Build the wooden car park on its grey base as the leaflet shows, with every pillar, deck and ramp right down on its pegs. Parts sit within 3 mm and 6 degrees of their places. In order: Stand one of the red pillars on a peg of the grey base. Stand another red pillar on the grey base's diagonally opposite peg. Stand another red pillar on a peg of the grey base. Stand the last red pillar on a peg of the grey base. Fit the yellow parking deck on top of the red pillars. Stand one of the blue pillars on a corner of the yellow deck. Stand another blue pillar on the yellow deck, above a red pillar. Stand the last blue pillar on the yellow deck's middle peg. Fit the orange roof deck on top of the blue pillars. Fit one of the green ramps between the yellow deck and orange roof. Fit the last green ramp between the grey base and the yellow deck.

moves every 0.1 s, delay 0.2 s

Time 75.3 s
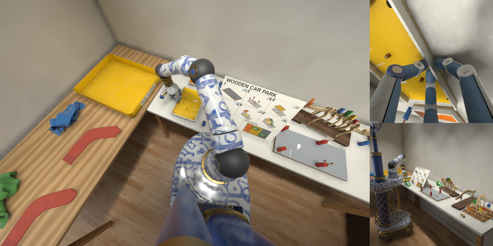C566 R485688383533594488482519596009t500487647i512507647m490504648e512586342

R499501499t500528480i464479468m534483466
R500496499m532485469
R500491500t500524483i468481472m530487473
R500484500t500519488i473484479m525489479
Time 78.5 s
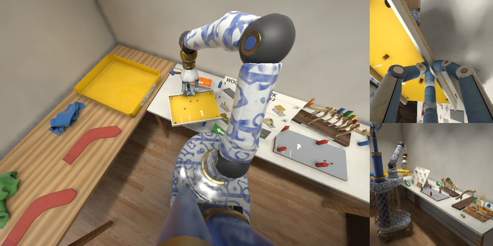C566 R506638358505596472575515565001t500492644i510506646m494500645e538540313

R520493486497509499500
R515495489498506499500
R509497494
hold
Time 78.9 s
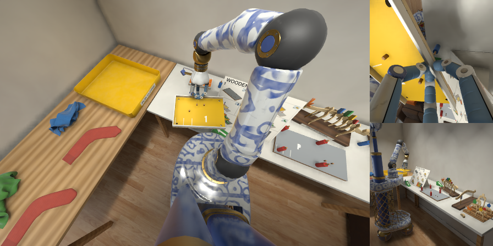C566 R516635350500595469585516550001t500492644i510506646m494500645e541534305

hold
hold
R500499500499500501500
B499497499
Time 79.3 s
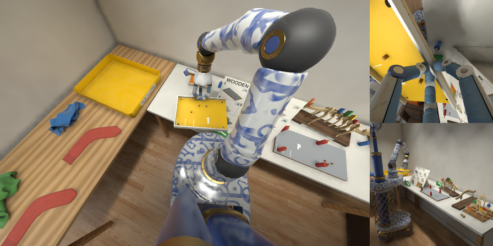C566 R518635349500595469587515547001t500492644i510506646m494500645e542533303

B498492496
R501499500499500500500 B497485493
Rm532485469 B497479491
B496473489
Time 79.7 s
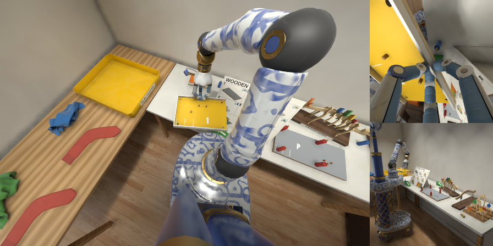C566 R518635349499595469587516547001t500492644i510506646m494500645e542534303

B494468486
B492463484
B492458482
B491454480
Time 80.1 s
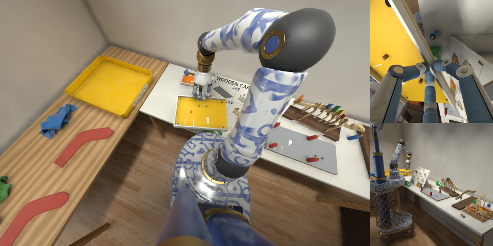C566 R518635349500595468587516547001t500492644i510506646m494500645e542534303

B491450478
B490447477
B489444476
B488443475
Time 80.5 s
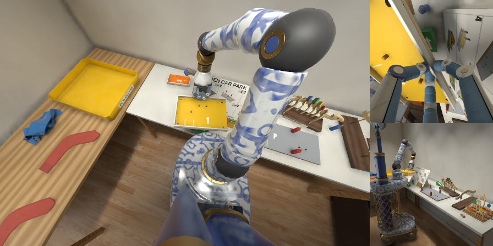C566 R518635349499595468587516547001t500492644i510506646m494500645e542534303

B488442475
B489441475
B489441475
B489442474
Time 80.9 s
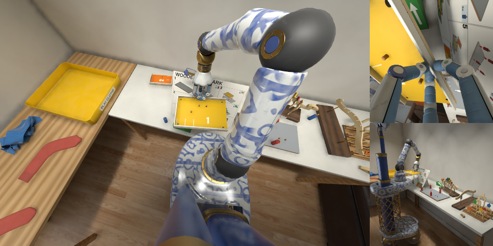C566 R518635349499595468587516547001t500492644i510506646m494500645e542534303

B488444475
B489446476
B490449478
B491452479
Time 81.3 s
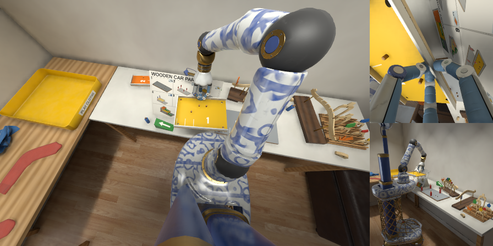C566 R518635349499595468587516547001t500492644i510506646m494500645e542534303

B492456481
B492460483
R499499500 B493465485
B494471487
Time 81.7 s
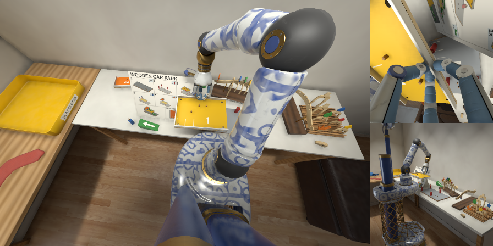C566 R518635349499595468587516547001t500492644i510506646m494500645e542534303

B496476489
B497482492
B498488495
hold
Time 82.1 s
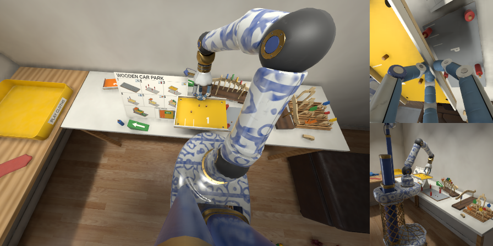C566 R518635349499595468587516547001t500492644i510506646m494500645e542534303

hold
hold
hold
hold
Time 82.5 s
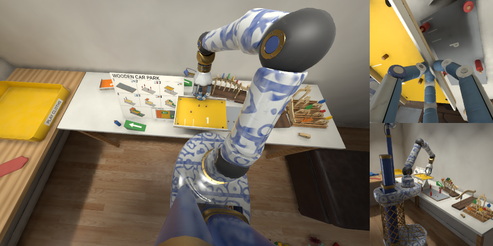C566 R518635349499595468587516547001t500492644i510506646m494500645e542534303

R507500504
R515502509
R525505516
R530509521
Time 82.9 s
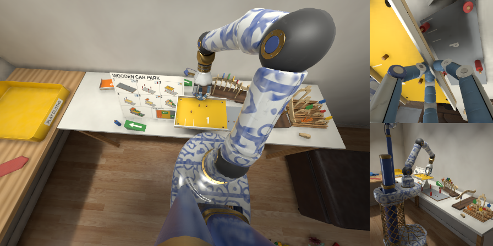C566 R519635349500595468587516547001t500492644i510506646m494500645e542534303

R531519525
R528528528
R518535527
R507538522
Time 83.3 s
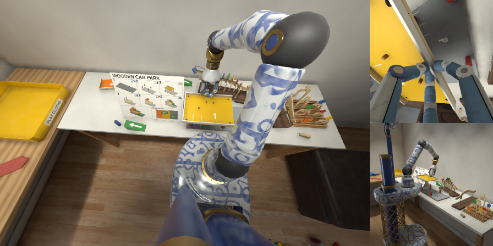C566 R530639357499595468587517547001t500492644i510506646m494500645e547538310

R501535517
R500530512
R499523508
R499517504
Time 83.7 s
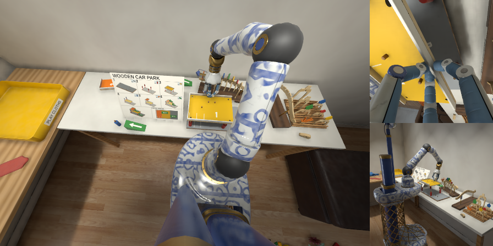C566 R535654367499595468587517547001t500492644i509506646m494500645e550549322

R500508502
R500502500
hold
hold
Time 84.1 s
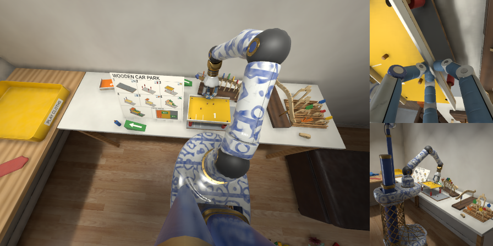C566 R535662369500595468587516547001t500492644i510506646m494500645e550553327

hold
R500501500
R499503501499499501500
R499505501498499501500e504506504
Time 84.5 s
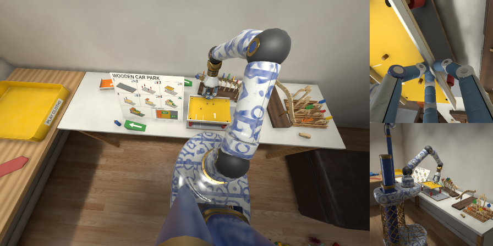C566 R535662369500595468587516547001t500492644i509506646m494500645e549553327

R500505500e504506504
R501505500e502504503
R500505500e501503502
R500505500
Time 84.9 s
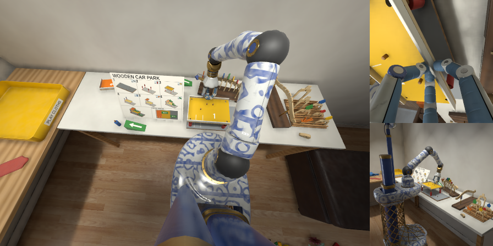C566 R535664369499594467586517548001t500492644i509506646m494500645e550555328

R500505499
R500505499500500500500
R500505499501500500500
R500505499502500500500
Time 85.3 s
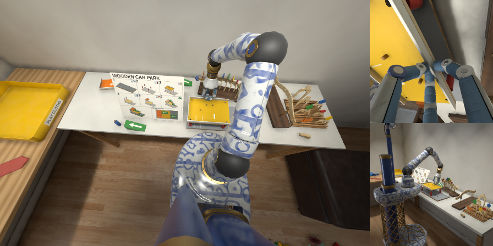C566 R535667370499594467586517548001t500492644i510506646m494500645e551557329

R500504500502500500500
R500504499502500500500
R500505499502500500500i467480470
R500506499502500500500
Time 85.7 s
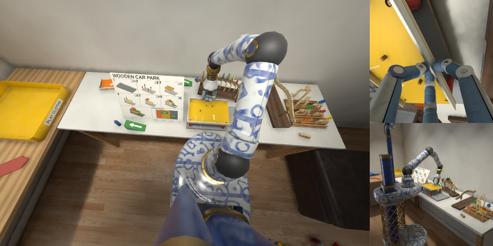C566 R535669369499595470586516548000t500492644i509506646m494500645e551556329

R500506499502500500500
R500506499503500500500
R500505499
hold
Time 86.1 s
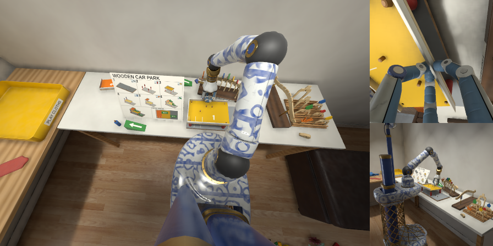C566 R535671369500596473586514549000t500492644i509506646m495500645e550556329

R500499500
R500499500499500500500
hold
hold
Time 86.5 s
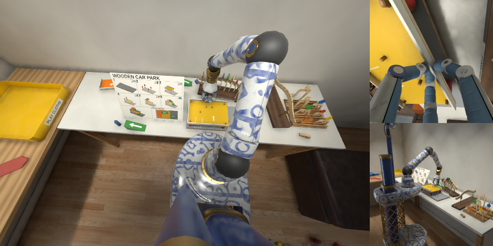C566 R535672369500597475586513549000t500492644i509506646m495500645e550556328

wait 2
R499500499t500519488i474484479m525488479
Rt500507496i490494494m510495494
Rt500499500i501500500m499500500
Rt500499500i501500500m499500500
Rt500498500i501500500m499501500
Rt500498499i501500499m499501499
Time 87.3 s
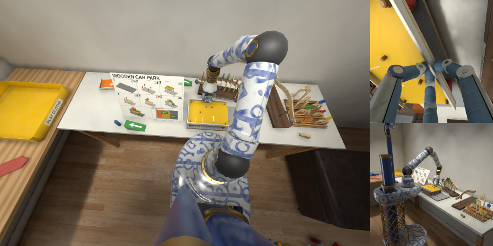C566 R535672369500597475586513549003t500491645i510507646m493500645e550556329

Rt500495500i504502500m494504500
Rt500494501i507503500m490509501
Rt500494502i507503501
Rt500496501i503501500
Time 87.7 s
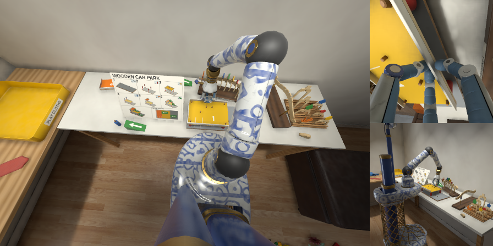C566 R535672369500597474586514549008t500487645i512508646m491502645e550556329

Rt500497501m496504501
Ri499499500
Rm498503501
hold
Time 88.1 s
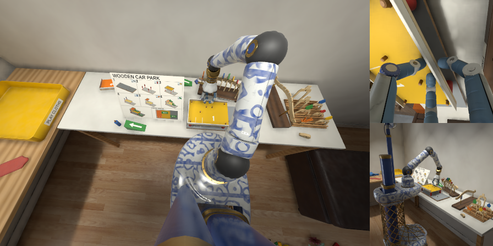C566 R535672369500597474586514549024t500481646i518511646m483509646e550556329

Rm499502501
R501499500t500496500i503501500m496504501
R501492500t500491500i508504500m491507501
R502483500t500489500i509505500m489507501
R510476498500503499500m494503500
R521474496501506499500m498500499
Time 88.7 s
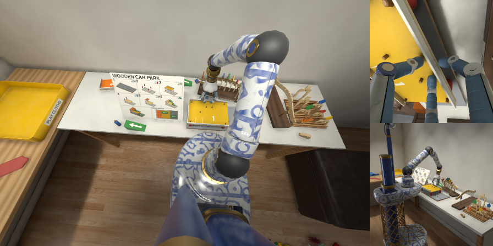C566 R535670369500597474586514549036t500475647i521512646m477515647e550555328

R535476494501510498500t500499500
R545480492502513498500i501501500
R550484492502516497500
R551487491502518497500
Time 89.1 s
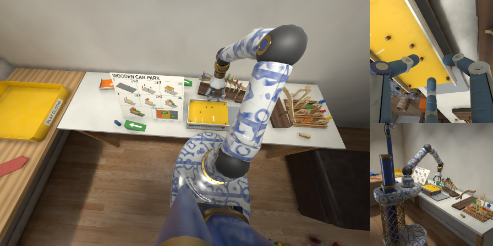C566 R545660367499597476591511540046t500469647i526515647m473516646e553549321

R549488493502519497500
R546489495502519497500e515496487
R544490499502518497500e515499491
R542490502502518497500
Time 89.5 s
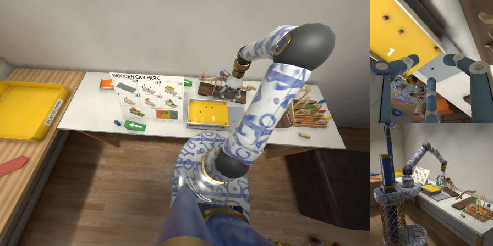C566 R566654364496598480599507515046t500469647i527516647m473516646e558544314

R541490505502518498500
R540491507502519498500
R539491510502519498500
R537492512502519498500
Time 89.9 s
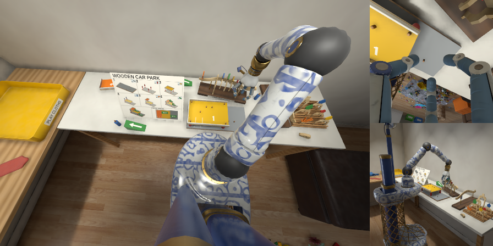C566 R583650365495599484599504489046t500469647i527516647m473516646e564544311

R537492515502518498500
R537492517501518499500
R536492519501518499500
R537492519502519499500
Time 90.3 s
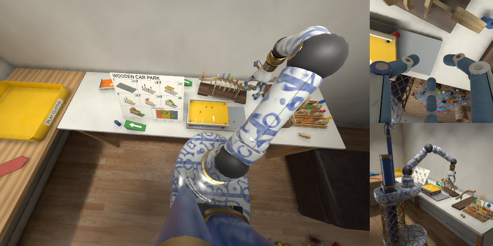C566 R599647370493599488593502463046t500469647i527516647m473516646e569548313

R538494520502519499500
R539497521502519499500
R540507522502519499500
R538518520502518499500
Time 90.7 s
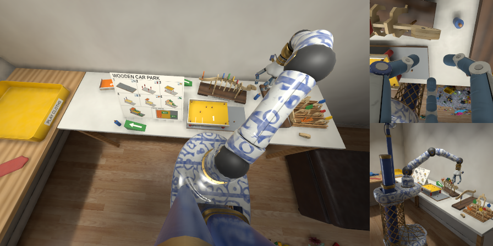C566 R615644379491599492579503439046t500469647i527516647m473516646e576557318

R530531515501517500500
R520539511501515500500
R510538506501511500500
R504533502501508500500
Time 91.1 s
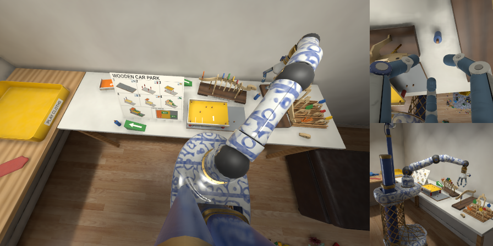C566 R629652386489599496561503421046t500469647i527516647m473516646e584576325

R501525500501506500500
R500518500501504499500
R500510500
hold
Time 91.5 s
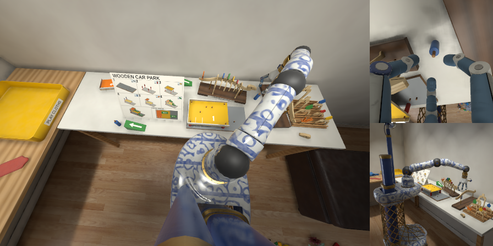C566 R631665387489599498552504414046t500469647i527516647m473516646e587585327

R500500500500500500500
R500499500
hold
R500500500
R500505500
R499511499
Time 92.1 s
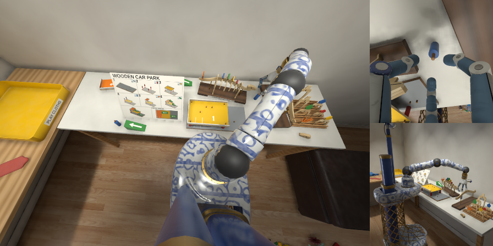C566 R631667387489599498551504414046t500469647i527516647m473516646e587585327

R499518499
R499522499e505509498
R499523499e505511500
R500521499
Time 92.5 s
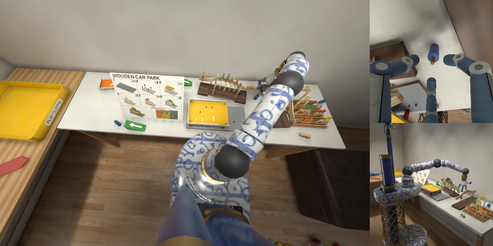C566 R630672387489599498551504414046t500469647i527516647m473516646e587587327

R499518500
R500515500
R500511500
R500509500
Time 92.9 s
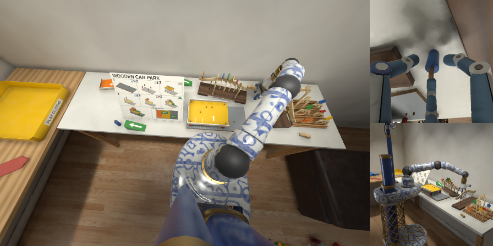C566 R630681386489599498551504414046t500469647i527516647m473516646e589592328

hold
R500501500
hold
hold
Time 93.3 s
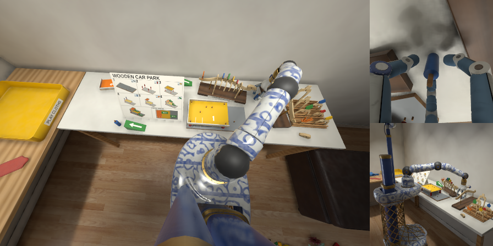C566 R630684386489599498551504414046t500469647i527516647m473516646e589594328

Rt500506500i495497500m504497500
Rt500511500i490494500m509495500
Rt500512500i490494500m509494500
Rt500512500i489494500m510494500
Rt500505500i495497500m509495500
Rt500505500i495497500m504498500
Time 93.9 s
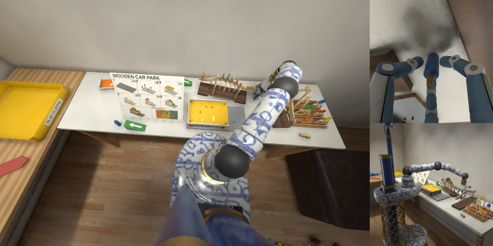C566 R630684386489599498551504414029t500478647i520511647m480512646e589594328

Rt500507496i492495495m507496496
Rt500518490i477487485m521488486
Rt500527482i467481473m532482474
Rt500529481i465480470m534480471
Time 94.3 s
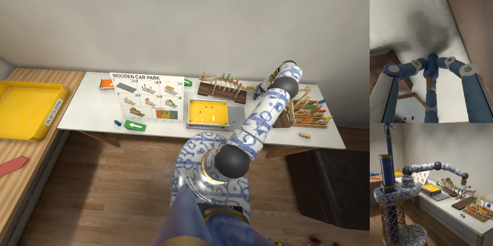C566 R630684386489599498551504414020t500483647i516509648m483509647e589594328

R500495500t500528482m533481472
R500486500
R500475500
R500464500
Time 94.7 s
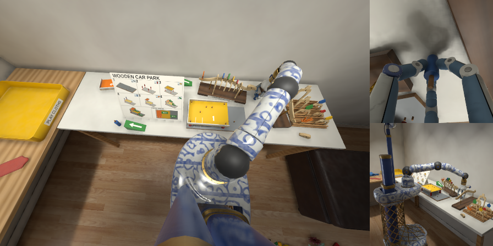C566 R630683386489599498551504414017t500485646i514509646m485509646e589594328

R500455500500499500500
R499448500
R495446498500498501500
R490445495
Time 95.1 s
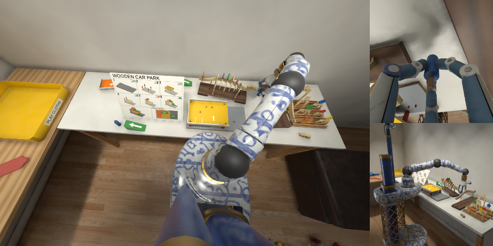C566 R630669386489599499551504414017t500485646i514509646m485509646e588585326

R479453490499498500500
R466463485499498500500
R456477481499498500500
R451490478500498501500
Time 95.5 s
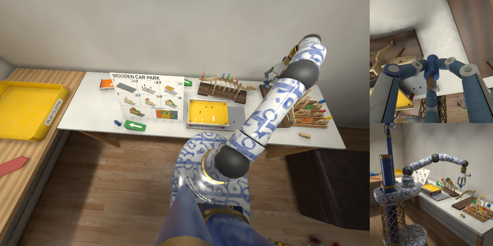C566 R626648384489599499553505416017t500485646i514509646m485509645e583570323

R449499477500498501500e476461478
R448504477499498501500e477468479
R448505477499498500500
R448506478499497500500
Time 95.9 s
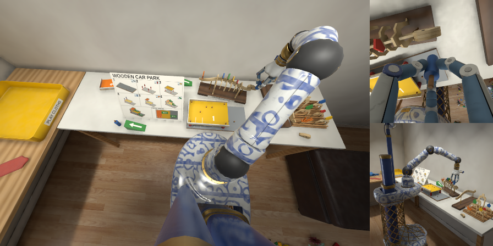C566 R606642376489599499556505417017t500485646i514509646m485509645e572550314

R447505479
R447505481499498501500
R446506484499498501500
R446506488500497501500
